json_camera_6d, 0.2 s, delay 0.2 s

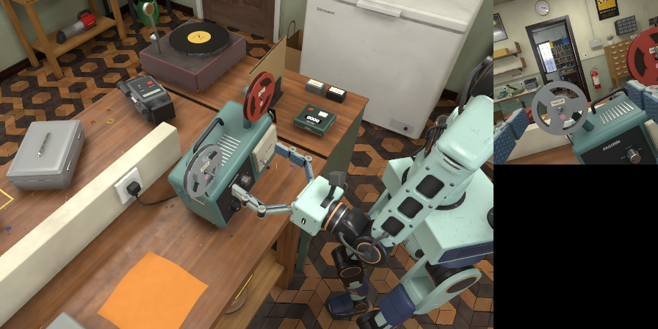R 19 4 817, -79 -50 36, 62 -58 53, 138. Camera 1803, -1 -67 -74
{"arm": {"position": [0.019, 0.004, 0.817], "rotation": [0.059, -0.637, -0.769, 0.615, -0.583, 0.530], "gripper": 0.138}}

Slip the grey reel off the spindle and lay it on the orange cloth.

{"arm": {"position": [-0.015, 0.065, 0.852], "rotation": [0.280, -0.489, -0.826, 0.565, -0.612, 0.554], "gripper": 0.138}}
